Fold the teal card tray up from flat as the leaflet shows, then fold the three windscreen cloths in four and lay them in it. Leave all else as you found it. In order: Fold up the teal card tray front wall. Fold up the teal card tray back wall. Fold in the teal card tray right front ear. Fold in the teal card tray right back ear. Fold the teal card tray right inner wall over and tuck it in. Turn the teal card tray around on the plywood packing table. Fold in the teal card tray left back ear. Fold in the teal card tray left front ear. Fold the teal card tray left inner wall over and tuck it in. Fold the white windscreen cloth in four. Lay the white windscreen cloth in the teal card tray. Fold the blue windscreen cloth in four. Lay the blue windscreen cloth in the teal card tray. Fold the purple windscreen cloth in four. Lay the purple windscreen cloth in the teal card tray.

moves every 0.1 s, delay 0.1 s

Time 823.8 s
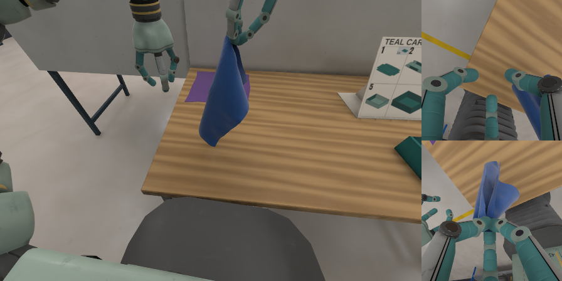C549 R515528340482598502536509407000t500492644i500502647m490502645e573496294 L467562358500600500562500579042t500529647i525485646m475485646e412512315 E509549

hold
hold
hold
hold
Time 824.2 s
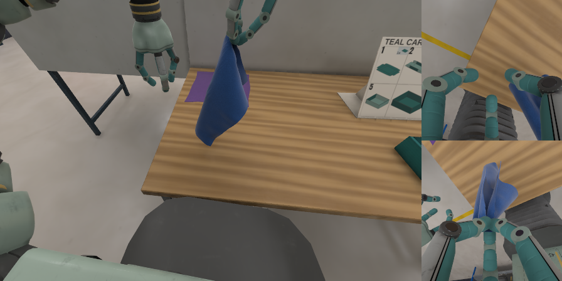C549 R515528340482598502536509407000t500492644i500502647m490502645e573496294 L467562358500600500562500579042t500529647i525485646m475485646e412512315 E509549

hold
hold
hold
hold
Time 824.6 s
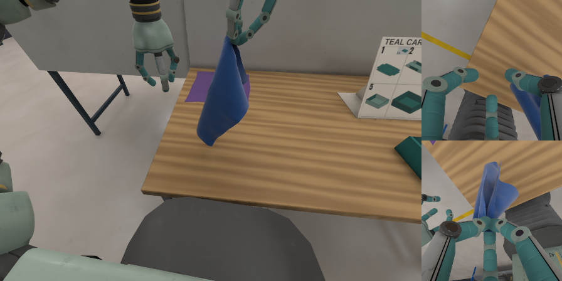C549 R515528340482598502536509407000t500492644i500502647m490502645e573496294 L467562358500600500562500579042t500529647i525485646m475485646e412512315 E509549

hold
hold
hold
hold
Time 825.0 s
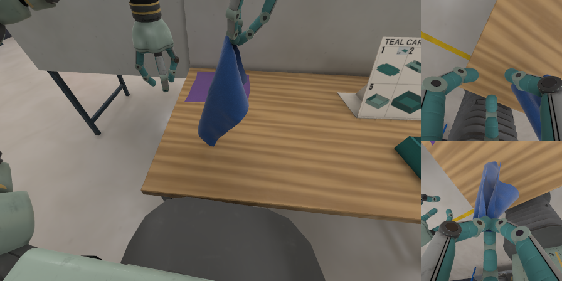C549 R515528340482598502536509407000t500492644i500502647m490502645e573496294 L467562358500600500562500579042t500529647i525485646m475485646e412512315 E509549

hold
hold
hold
hold
R504502498 L502499499
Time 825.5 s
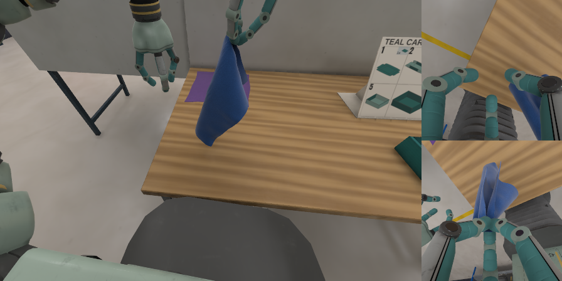C549 R515528340482598502536509407000t500492644i500502647m490502645e573496294 L467562358500600500562500579042t500529647i525485646m475485646e412512315 E509549

R507506498 L502500499
R514513497 L503502499
R520519496 L503503499
R526524495 L504505499
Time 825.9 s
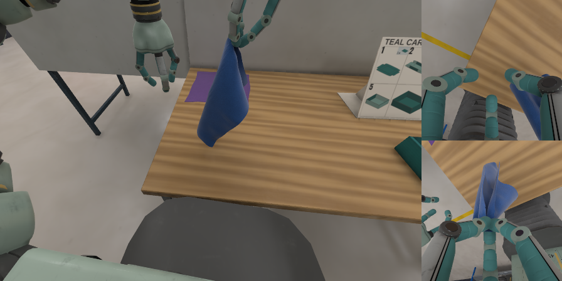C549 R517531340483598502536509407000t500492644i500502647m490502645e577498294 L467563358500600500562500579042t500529647i525485646m475485646e412513315 E509549

R529526494e534521503 L504505499
R531526494e535522502 L504505499
R532526494 L503505499
R533525494 L503505499
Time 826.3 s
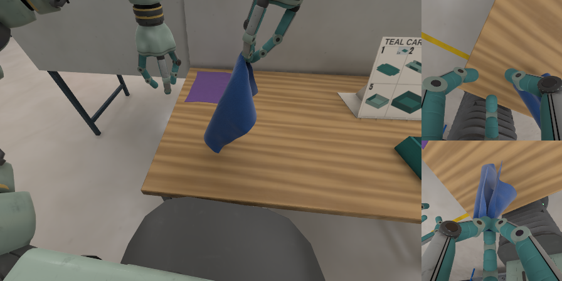C549 R525539339482598502536509407000t500492644i500502647m490502645e588503294 L468564358500600500562500579042t500529647i525485646m475485646e412514316 E509549

R533524494 L503505499
R534524493 L503505499
R534524494 L504505499
R534524494 L504506499
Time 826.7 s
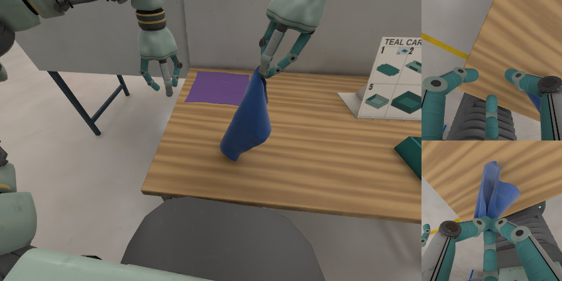C549 R534547339482598502537509408000t500492644i500502647m490502645e598510294 L467567359500600500561500579042t500529647i525485646m475485646e411516317 E509549

R533524494 L504506499
R533525494500500501500 L503506499
R532525494 L503505499
R533525494 L503505500
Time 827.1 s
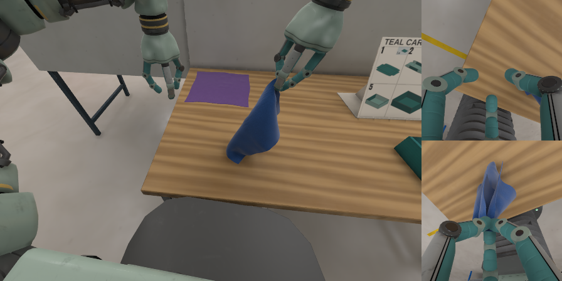C549 R544555338482598502537509408000t500492644i500502647m490502645e607516291 L468570359500600500561500579042t500529647i525485646m475485646e412517317 E509549

R532525494500500501500 L503505500
R532526494500500502500 L503505500
R531526494 L503505499
R531527494 L503506499
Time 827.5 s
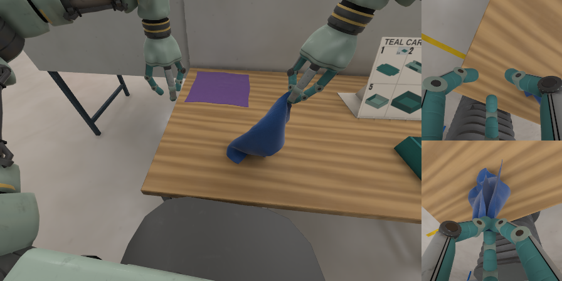C549 R553563337480598502537510408000t500492644i500502647m490502645e615522287 L469571359500600500561500579042t500529647i525485646m475485646e412518318 E509549

R531527494501500501500 L503506499
R530527495501500501500 L503506499
R530528495501500502500 L503505500
R530528495 L503505500
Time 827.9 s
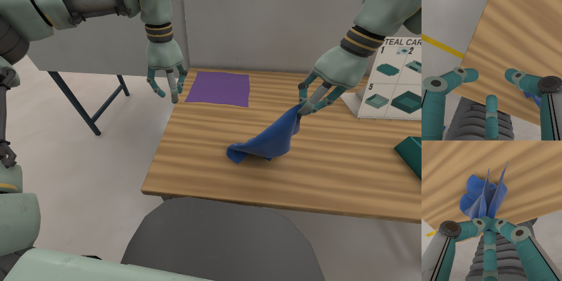C549 R563571335479598503537511408000t500492644i500502647m490502645e622528282 L470574359500600500561500579042t500529647i525485646m475485646e413519319 E509549

R530529495500500502500 L502505500
R529529494500500502500 L502506499
R528529495 L502506499
R528529494500500502500 L502506499
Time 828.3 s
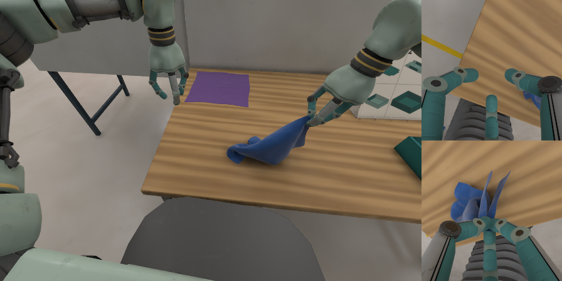C549 R572580334477597503537512408000t500492644i500502647m490502645e628534276 L471576360500600500561500579042t500529647i525485646m475485646e413520320 E509549

R527529495501500502500 L503505499
R527530495 L503505499
R526531495501500502500 L503505499
R526532495500500503500 L502506500
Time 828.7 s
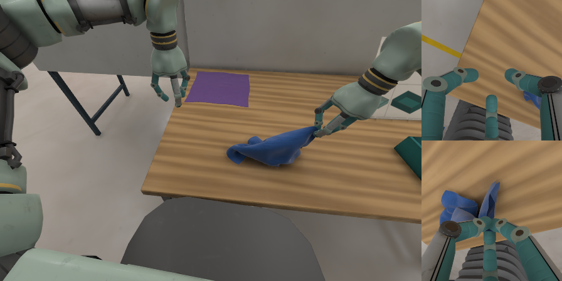C549 R580590333475597504536513408000t500492644i500502647m490502645e633540271 L472577360500600500561500579042t500529647i525485646m475485646e414522320 E509549

R525532495500500503500 L502506500
R524532495500500504500 L502506500
R522530496501500503500 L502505499
R517525497501500503500 L501504499
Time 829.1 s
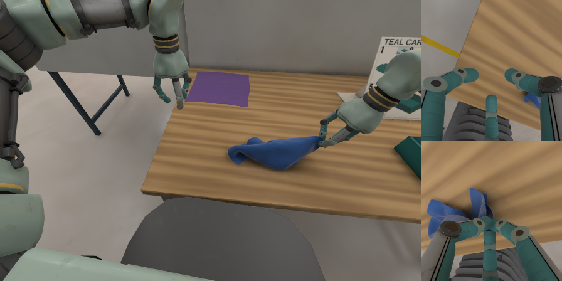C549 R587600332472596503536514408000t500492644i500502647m490502645e636546266 L473580360500600500561500579042t500529647i525485646m475485646e414523321 E509549

R512518497
R507510498 L500501499
hold
hold
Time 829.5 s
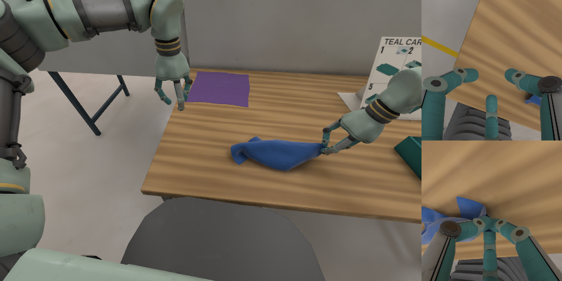C549 R591606331469595504536515408000t500492644i500502647m490502645e637549264 L473581360500600500561500579042t500529647i525485646m475485646e414523321 E509549

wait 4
R498498499 L498499499
L497499499
hold
hold
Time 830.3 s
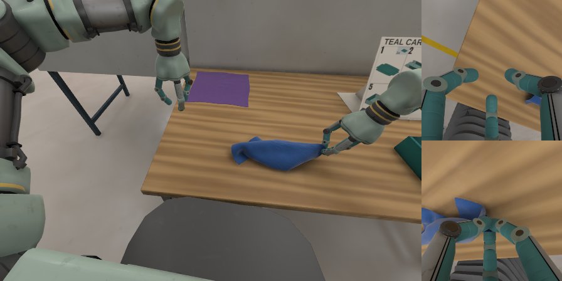C549 R591606331470595504536515408000t500492644i500502647m490502645e637549264 L473581360500600500561500579042t500529647i525485646m475485646e414523321 E509549

hold
hold
L503501497500499500500
L507504495500497500500
L515510491500493500500
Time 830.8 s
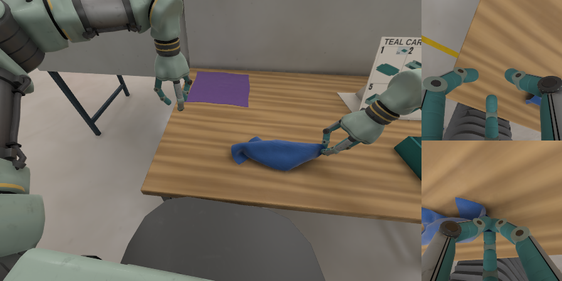C549 R591606331470595504536515408000t500492644i500502647m490502645e637549264 L473581360500600500560500580042t500529647i525485646m475485646e414524321 E509549

L522515488500489500500
L529519484500486500500
L532521482500484500500
L534522481500483500500
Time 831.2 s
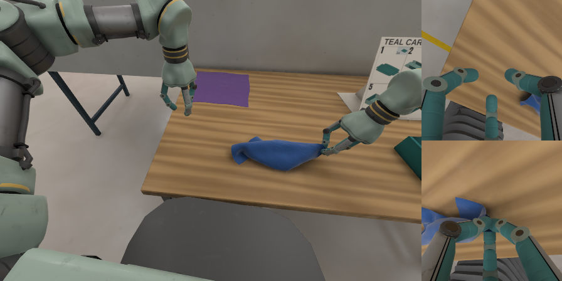C549 R591606332470595504536515408000t500492644i500502647m490502645e637549264 L480586357500600500552500586042t500529647i525485646m475485646e418527324 E509549

L534523481500483500500
L533522482500483499500
L531521482500484499500
L525517485500487499500e520519509
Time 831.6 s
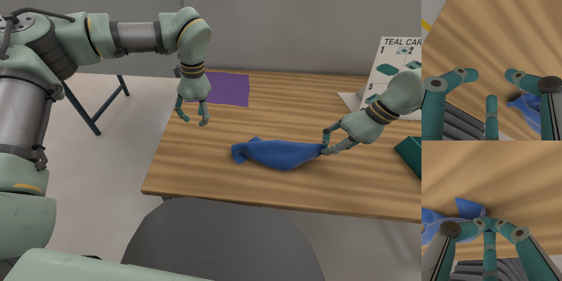C549 R591606332470595504536515408000t500492644i500502647m490502645e637549264 L490593352499600500536500593042t500529647i525485646m475485646e425532328 E509549

L519513488500490500500
hold
L505503496500497500500
L501500498
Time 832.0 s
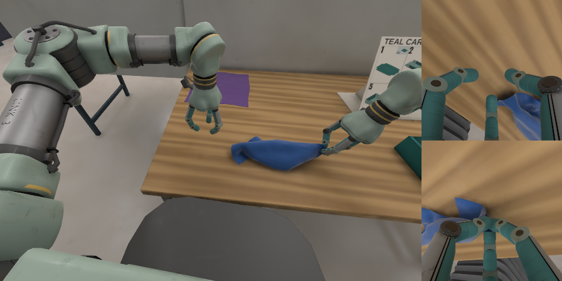C549 R591606331470595504536515408000t500492644i500502647m490502645e637549264 L496597348499600500526501597042t500529647i525485646m475485646e429535329 E509549

hold
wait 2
L501498499500502500500
L504498498500505500500
L510497498500511500500
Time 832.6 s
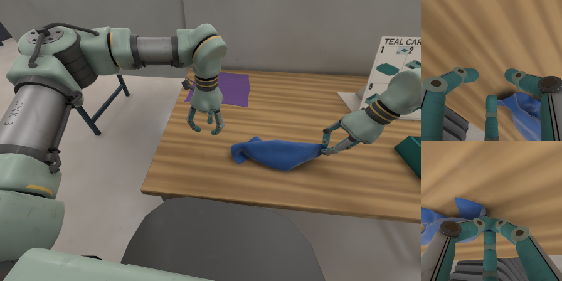C549 R591606332470595504536515408000t500492644i500502647m490502645e637549264 L497597348500600500526500597042t500529647i525485646m475485646e429535329 E509549

L515496497500516500500
L520496496500520500500
L521495496500522500500
L522496496500523499500
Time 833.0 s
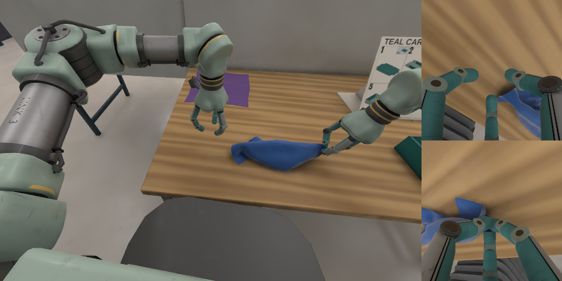C549 R591606331470595504536515408000t500492644i500502647m490502645e637549264 L501596348499600500541501591042t500529647i525485646m475485646e434534330 E509549

L521496496500523499500
L520496496500523499500
L519496496500523500500
L518497496500524500500
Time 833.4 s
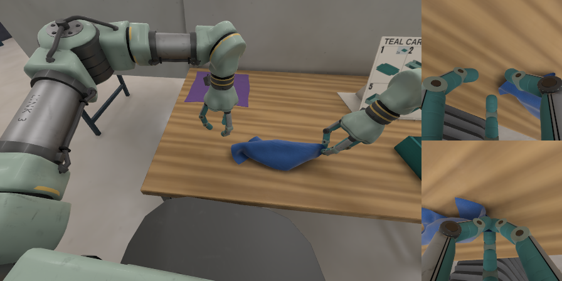C549 R591606332470595504536515408000t500492644i500502647m490502645e637549264 L508595347500600500561500579042t500529647i525485646m475485646e440532330 E509549

L518497496501524500500
L517497496501524500500
L516497497501523499500
L515498497500523500500
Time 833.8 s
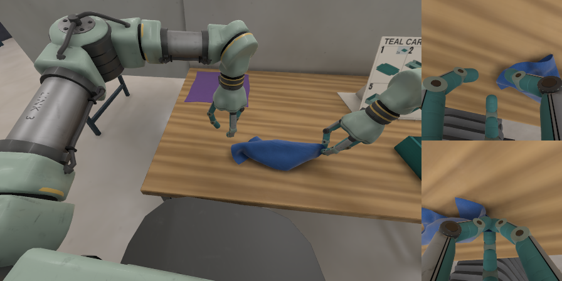C549 R591606331470595504536515408000t500492644i500502647m490502645e637549264 L514595346499600500579500561042t500529647i525485646m475485646e446531330 E509549

L514498497500523500500
L513499497500523500500
L512499497500523500500
L512499497500524500500
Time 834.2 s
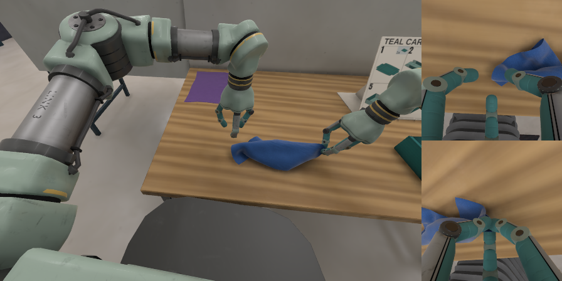C549 R591606331470595504536515408000t500492644i500502647m490502645e637549264 L518594345499600500591500541042t500529647i525485646m475485646e450530330 E509549

L511499496500524500500
L510499496500524499500
L510500496500523499500
L509500496500523499500
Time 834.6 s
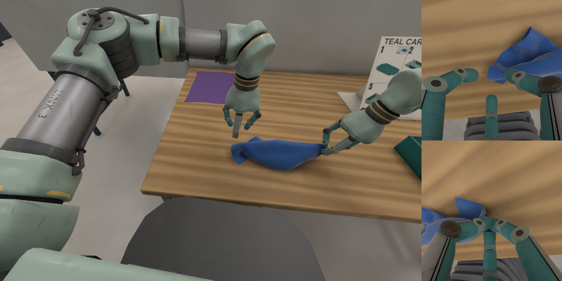C549 R591606331470595504536515408000t500492644i500502647m490502645e637549264 L522595345500600500599500517042t500529647i525485646m475485646e453529329 E509549

L508501496500523500500
L507501496500523500500
L506501496500522500500
L505500496500518500500
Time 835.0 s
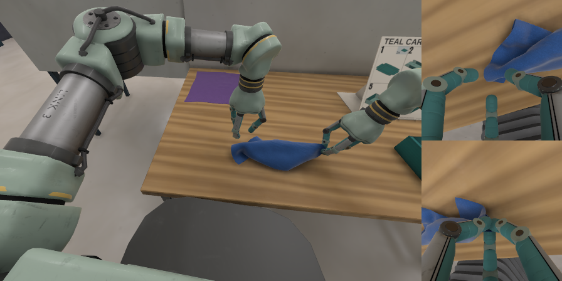C549 R591606332470595504536515408000t500492644i500502647m490502645e637549264 L525595344500600500600500493042t500529647i525485646m475485646e456529329 E509549

L503500497500513500500
L501500498500508500500
hold
hold
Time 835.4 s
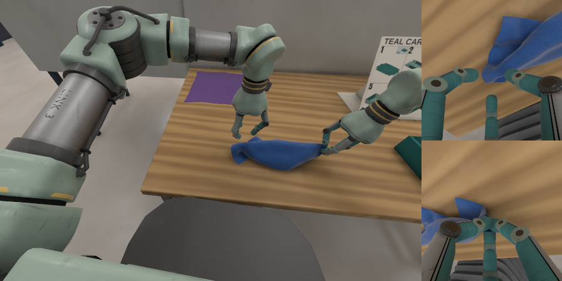C549 R591606332470595504536515408000t500492644i500502647m490502645e637549264 L526596343500600500598500479042t500529647i525485646m475485646e457529329 E509549

hold
hold
L500501501500499500500t500496500i497502500m503502500
L502503504500498500500t500496499i496502499m503502499
L506508510500496500500t500490497i489507496m511507496
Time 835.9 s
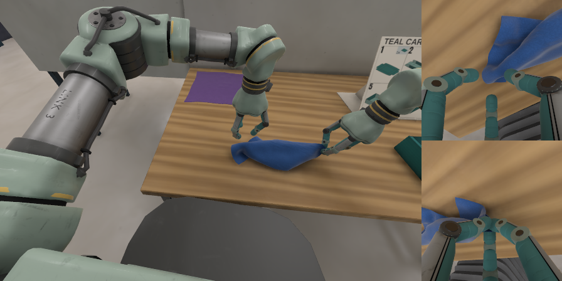C549 R591606331470595504536515408000t500492644i500502647m490502645e637549264 L526596344500600500598500479038t500526647i523486646m477486646e458529329 E509549

L509513514500495500500t500498499i498501499m502501499
L510517517500493500500t500493498i492505497m508505497
L510519516500493500500t500504502i504498503m496498503
L508519513500492499500i504498502
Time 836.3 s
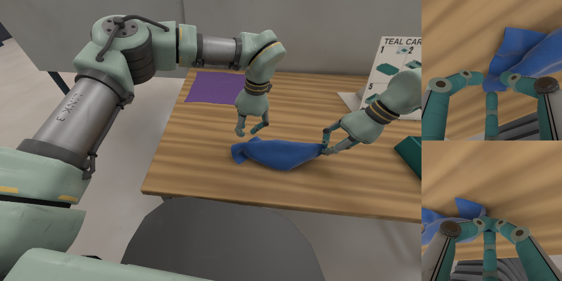C549 R591606332470595504536515408000t500492644i500502647m490502645e637549264 L529601348499600499599501485024t500521645i517490644m483490644e462533329 E509549

L506519509501492499500
L504519505
L502518501m499499500
L501517499
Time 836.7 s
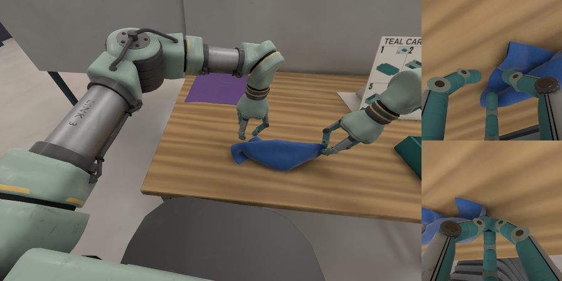C549 R591606331470595504536515408000t500492644i500502647m490502645e637549264 L531607351500600500600500492034t500525647i522487646m478488647e464537330 E509549

L500516498
L500513497500500500500
L499509497
L499505497
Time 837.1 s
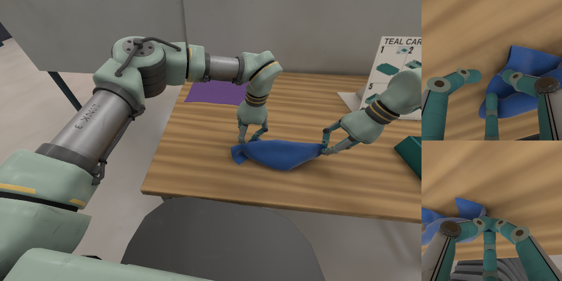C549 R591606331470595504536515408000t500492644i500502647m490502645e637549264 L531612350500600500600500492035t500525647i522487646m478487647e465540330 E509549

hold
hold
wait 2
L499500498
L499502497
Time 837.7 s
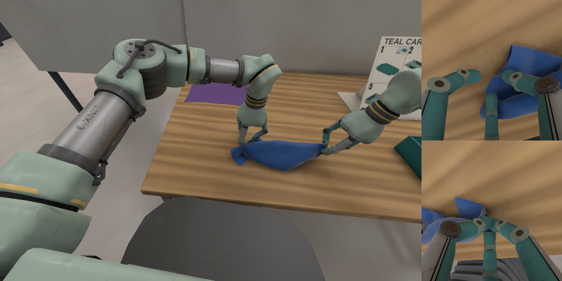C549 R591606331470595504536515408000t500492644i500502647m490502645e637549264 L531612350500600500600500492035t500525647i522487646m478487647e465541330 E509549

L499505496
L500507496
L499509497
L499510498
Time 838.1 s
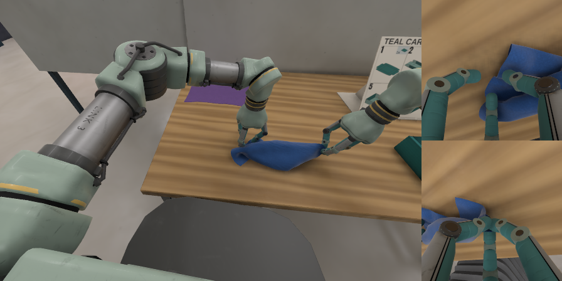C549 R591606331470595504536515408000t500492644i500502647m490502645e637549264 L532614349500600500600500492035t500525647i522487646m478487647e465542330 E509549

L499509498
L499507499
hold
hold
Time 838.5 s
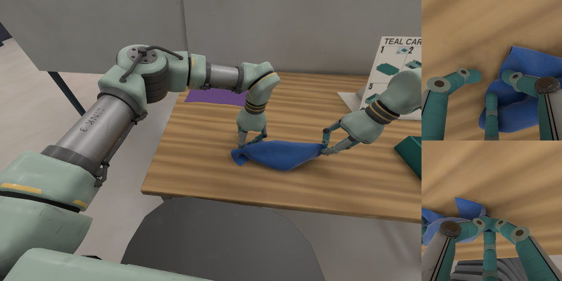C549 R591606331470595504536515408000t500492644i500502647m490502645e637549264 L532617349500600500600500492034t500525646i522487646m478487647e465544330 E509549

hold
R499499500 Lt500492501m505503501
Lt500488498m510506496
Lt500487497m511507495
Lt500485495m511507495
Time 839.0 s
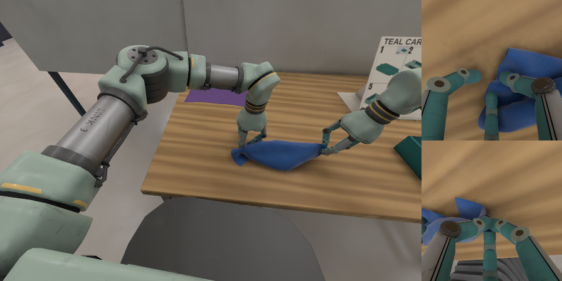C549 R592605333470595505534515407000t500492644i500502647m490502645e636548265 L533616352500600500600500490024t500516646i522487646m484491645e466543334 E509549

Lt500487495m511506494
Lt500487495m510506494
Lt500487494m510506494
Lt500487493m509507494
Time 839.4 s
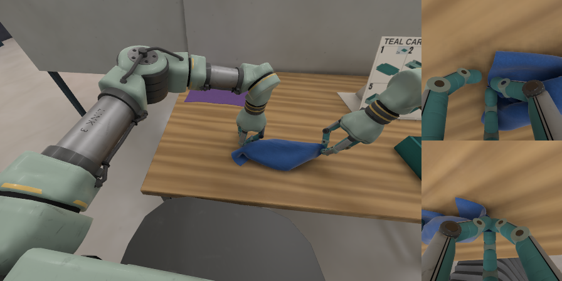C549 R591606332470595504536515408000t500492644i500502647m490502645e637549264 L532617349500600500600500492013t500506643i522488646m490492642e465544330 E509549

Lt500487493
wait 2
R499497499 L499498498
L498496498
R499494500 L498491498m508509495
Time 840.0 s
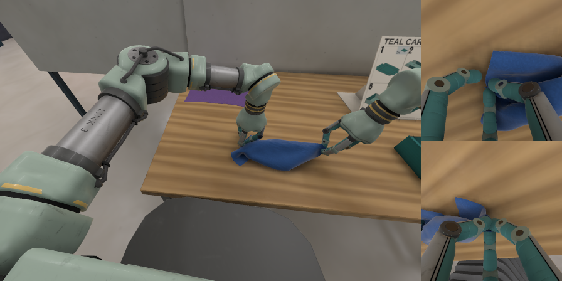C549 R591606332470595504536515408000t500492644i500502647m490502645e637549264 L532617349500600500600500492012t500503643i522488646m490490643e465544330 E509549

R499493500 L497486499
R499490500 L497482500500499500500
R499489500 L496480500500498500500
R498488501500500498500 L496479500500492500500m508509494
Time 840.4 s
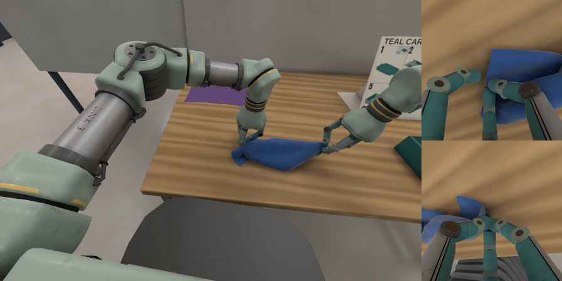C549 R591604332470595504536515408000t500492644i500502647m490502645e637548264 L531613349500600500600500492012t500503643i522488646m490490643e464541330 E509549

R498487502499501497500 L495478500500487500500
R497486503499501495500 L494478500500482500500
R497486504499501494500 L492478500500479500500e494494500
R497485504499501494500 L491477500500478500500
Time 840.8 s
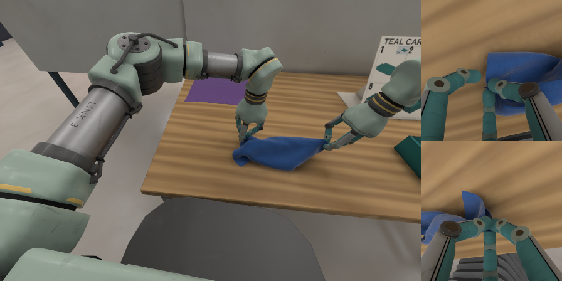C549 R591600333473596504535513407000t500492644i500502647m490502645e635545266 L530607349500600500600500508012t500503643i522488646m491489642e463537330 E509549

R497484505499501493500 L491477501500477500500m507509495
R497483505499501493500 L490476501500478500500
R496482506499501493500 L490476501500478500500
R496482506499501494500 L489475501500478500500
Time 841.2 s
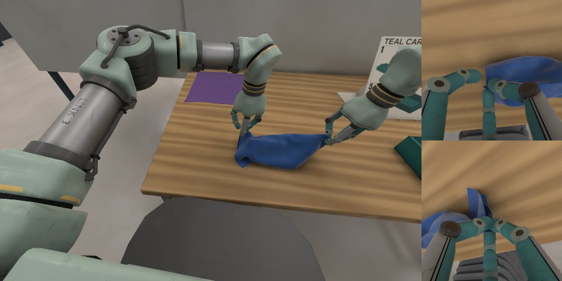C549 R591596335480598503535510407000t500492644i500502647m489502645e633542269 L527600350500600500595500530012t500503643i522488646m491489642e460535330 E509549

R495480507499502494500 L489474502500478500500
R496479507499501494500 L489473502500479500500
R495477508499501493500 L489472502500480500500
R495476508499500493500 L489470503500482500500
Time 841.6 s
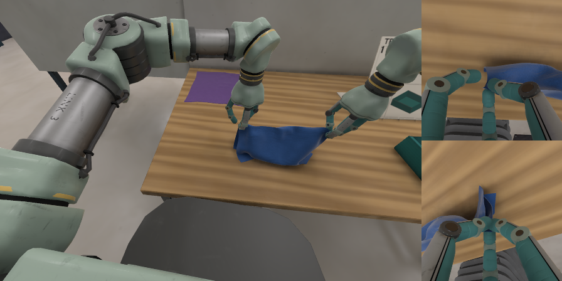C549 R590590337486599502535507406000t500492644i500502647m489502645e630537273 L524593351500600500586500551012t500503643i522488646m491489642e457530329 E509549

R494474509499499493500 L488469503500483500500
R494472509499499493500 L487467504500483500500
R493470509499499493500 L487466504500484500500
R493468510499499493500 L487465505500484500500
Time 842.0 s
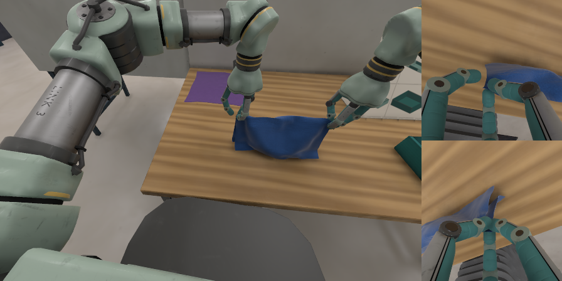C549 R589583340493600501536503407000t500492644i500502647m489502645e626531277 L521583352500600500576500565012t500503643i522488646m491489642e455525328 E509549

R493469510500499494500 L488466505501485500500
R493473509500499495500 L490471504501487500500
R495479506500500496500 L492478503500491500500
R496487503 L494486501500494500500
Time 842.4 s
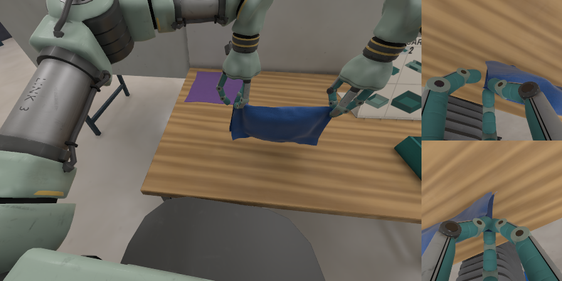C549 R587575343499600500537501407000t500492644i500502647m489502645e621524281 L518575354500600500566500575012t500503643i522488646m491489642e453519326 E509549

L496493500m507510495
hold
hold
R499498499
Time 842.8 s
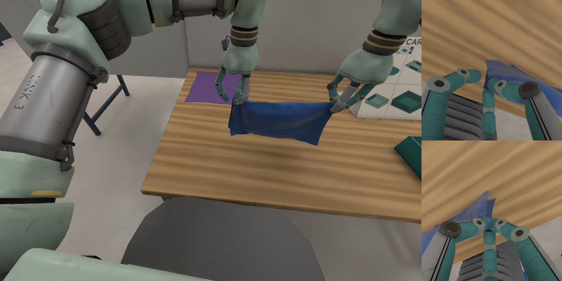C549 R587573343500600500536500407000t500492644i500502647m489502645e620523281 L518573354500600500563500577012t500503643i522488646m491489642e453518326 E509549

hold
hold
hold
hold
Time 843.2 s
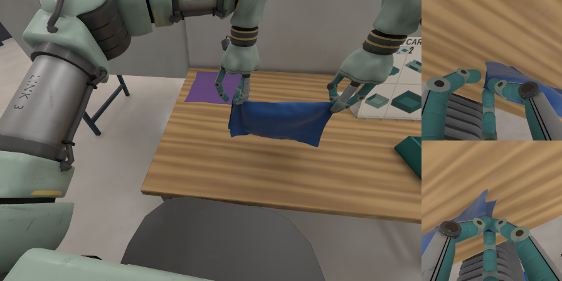C549 R587573343500600500536500407000t500492644i500502647m489502645e620523281 L517573354500600500564500577012t500503643i522488646m491489642e453518326 E509549

hold
hold
hold
hold
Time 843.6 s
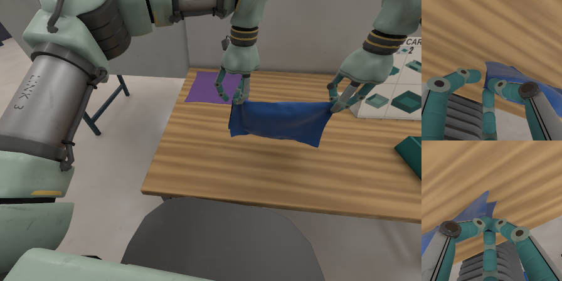C549 R587573343500600500536500407000t500492644i500502647m489502645e620523281 L518573354500600500564500577012t500503643i522488646m491489642e453518326 E509549

hold
hold
hold
hold
